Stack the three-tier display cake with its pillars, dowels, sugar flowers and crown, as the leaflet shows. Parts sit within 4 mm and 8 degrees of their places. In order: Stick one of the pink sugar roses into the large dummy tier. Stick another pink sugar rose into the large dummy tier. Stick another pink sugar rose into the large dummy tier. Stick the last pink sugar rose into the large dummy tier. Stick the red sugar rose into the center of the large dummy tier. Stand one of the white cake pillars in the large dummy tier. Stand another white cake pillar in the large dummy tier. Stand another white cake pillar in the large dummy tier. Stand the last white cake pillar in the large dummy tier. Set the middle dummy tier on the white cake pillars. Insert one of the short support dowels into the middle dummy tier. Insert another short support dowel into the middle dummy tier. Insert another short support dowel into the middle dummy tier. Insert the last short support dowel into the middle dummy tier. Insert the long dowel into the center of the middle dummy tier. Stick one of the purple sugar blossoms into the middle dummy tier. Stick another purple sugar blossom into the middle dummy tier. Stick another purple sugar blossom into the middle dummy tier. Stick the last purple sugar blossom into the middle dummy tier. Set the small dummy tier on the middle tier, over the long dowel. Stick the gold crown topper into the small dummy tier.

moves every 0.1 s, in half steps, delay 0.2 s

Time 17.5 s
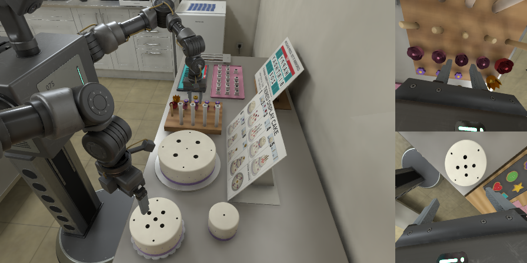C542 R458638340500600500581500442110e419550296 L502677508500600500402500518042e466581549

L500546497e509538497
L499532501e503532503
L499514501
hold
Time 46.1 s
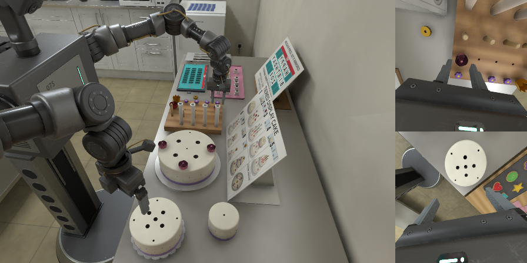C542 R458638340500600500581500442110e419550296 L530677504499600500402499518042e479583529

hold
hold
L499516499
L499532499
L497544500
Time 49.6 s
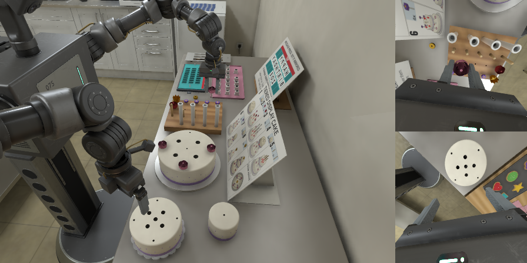C542 R458638340500600500581500442110e419550296 L518646482501600500402500518033e475560523

L437512391e516496439
L438524392e520508435
L438536398e523516432
L441548404
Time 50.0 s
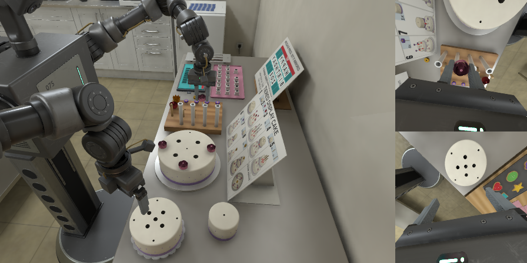C542 R458638340500600500581500442110e419550296 L506646462501600500402500518033e477558511

L454554422
L469556449
L486542474
L494524491
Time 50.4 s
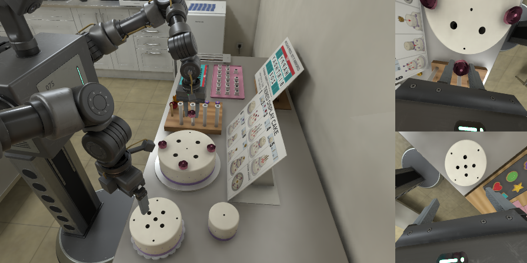C542 R458638340500600500581500442110e419550296 L497655445500600500402500518033e482564499

hold
hold
hold
L500508500
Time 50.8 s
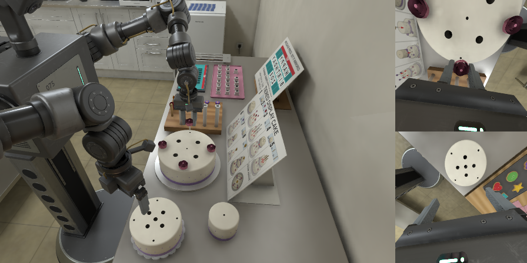C542 R458638340500600500581500442110e419550296 L496659443500600500402500518033e483566498

L501516501
L501522501
L500522500
L500528500
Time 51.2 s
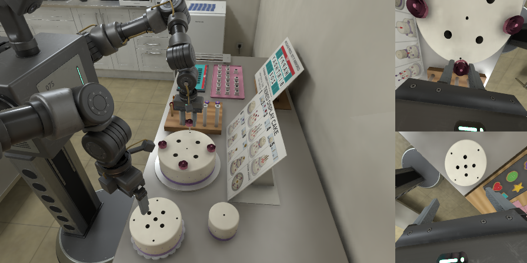C542 R458638340500600500581500442110e419550296 L496661443500600500402500518033e484567498

L500534500
L500538500
L500536500
L500524500
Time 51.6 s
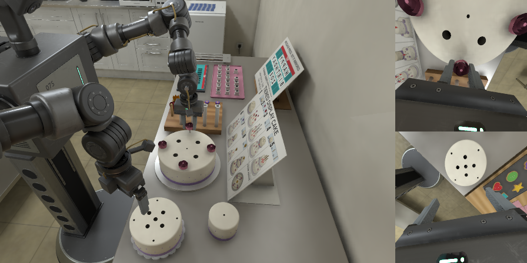C542 R458638340500600500581500442110e419550296 L496667443500600500402500518033e485572497

hold
hold
hold
L499500499500500500517
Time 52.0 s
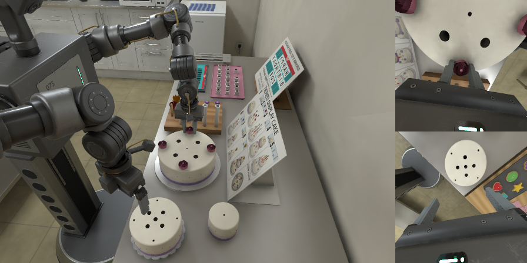C542 R458638340500600500581500442110e419550296 L496671443500600500402500518033e486574497

hold
hold
hold
hold
hold
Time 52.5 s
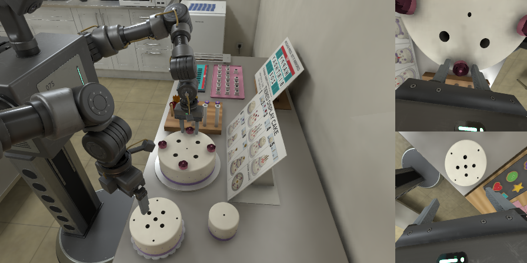C542 R458638340500600500581500442110e419550296 L496671443500600500402500518050e486574497

L500490503
L500472503e493474504
L500450503
L499436504
L493436521
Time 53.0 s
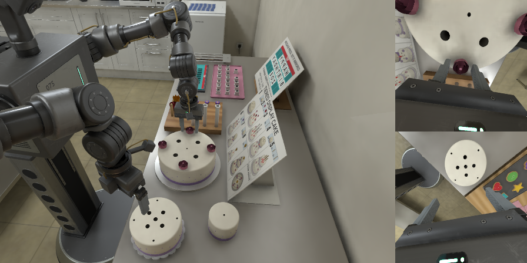C542 R458638340500600500581500442110e419550296 L496666443500600500402500518050e484570498

L483442551
L474454582
L468466604e467472603
L465478613
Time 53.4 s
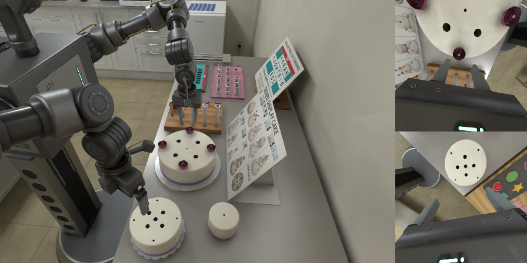C542 R458638340500600500581500442110e419550296 L493655451500600500402500518050e481563507

L463488616
L463498613
L464506614
L464514614e447518609
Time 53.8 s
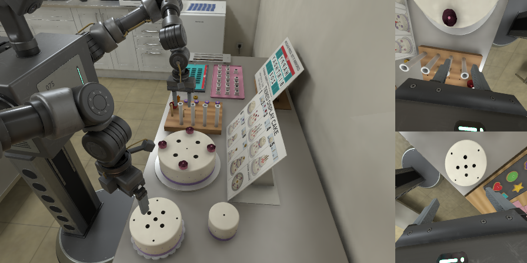C542 R458638340500600500581500442110e419550296 L486652472501600500402501518050e473561528

L464522614e441526606
L464532609e441534597
L465546604
L471560593
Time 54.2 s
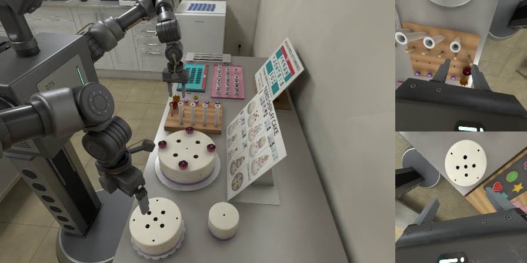C542 R458638340500600500581500442110e419550296 L479656493500600499402500518050e462567548

L474578579
L481582555
L490572530
L497548511
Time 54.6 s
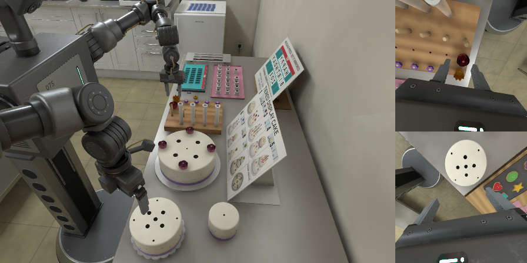C542 R458638340500600500581500442110e419550296 L474671509500600500402500518050e454578561

L500524503
hold
hold
hold
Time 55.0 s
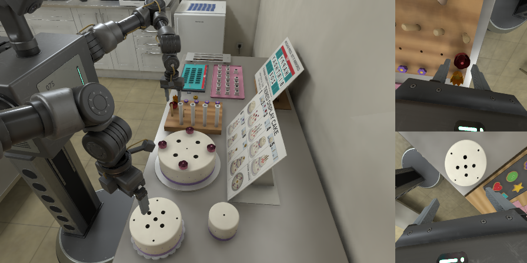C542 R458638340500600500581500442110e419550296 L474676510500600500402500518050e454582562

L500518500
L499536499
L499550499
L500548500
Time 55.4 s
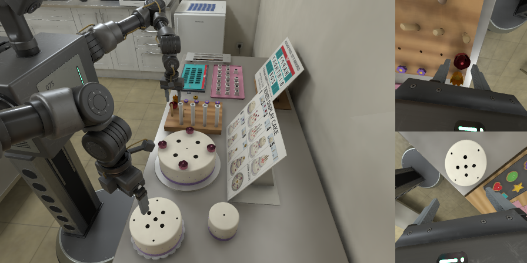C542 R458638340500600500581500442110e419550296 L473679510500600500402500518050e455584561

L499534501e503528503
hold
hold
hold
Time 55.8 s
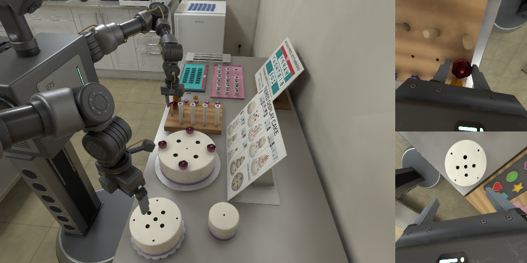C542 R458638340500600500581500442110e419550296 L473686510500600500402500518050e456589561

hold
L500500500500500500497
hold
L500500500
L500500500500500500497
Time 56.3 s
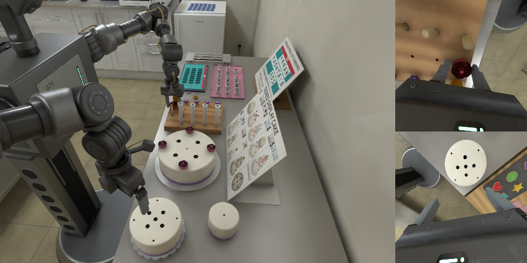C542 R458638340500600500581500442110e419550296 L473685510500600500402500518046e456589561

hold
L500500500500500500497
hold
L500500500500500500497
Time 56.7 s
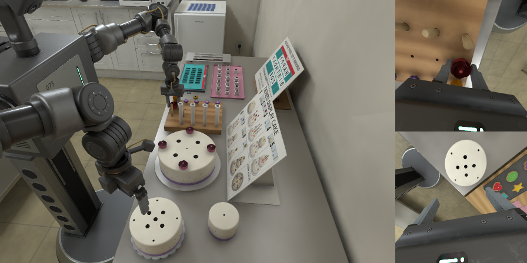C542 R458638340500600500581500442110e419550296 L473685510500600500402500518041e456589561

hold
L500500500500500500497
L500488500
L500470500
L501444499
L500420497
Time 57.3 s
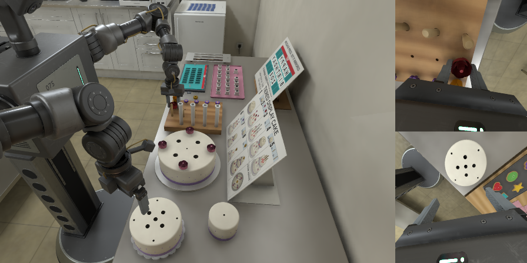C542 R458638340500600500581500442110e419550296 L473684510500600500402500518041e455588562

L501400487
L503390475e497432486
L507392456e510410465
L513400436e524404445
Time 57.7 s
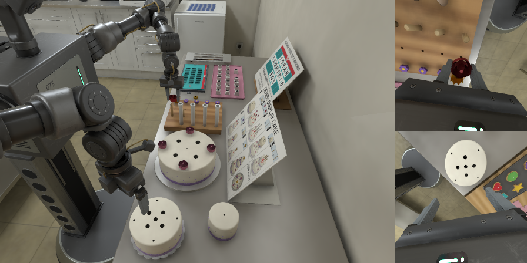C542 R458638340500600500581500442110e419550296 L474669509500600500402500518041e453579562

L517414415e537414427
L520430398e549428413
L523450390e554442401
L523464384e556454394
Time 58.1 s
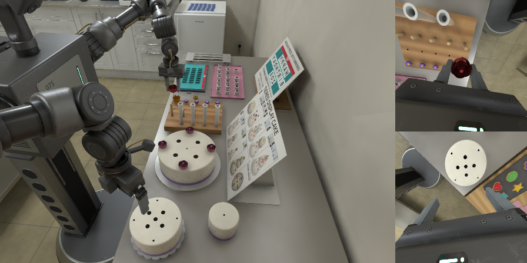C542 R458638340500600500581500442110e419550296 L476651497500600500402500518041e459563549

L523478381e553466389
L523486379e550474386
L523494379e546484384
L525502377e543494381
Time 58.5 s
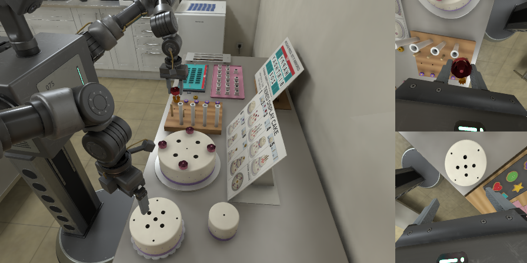C542 R458638340500600500581500442110e419550296 L482644472500600500402500518041e469555529

L525510377e537502381
L523516379e532508381
L523522381
L523528381
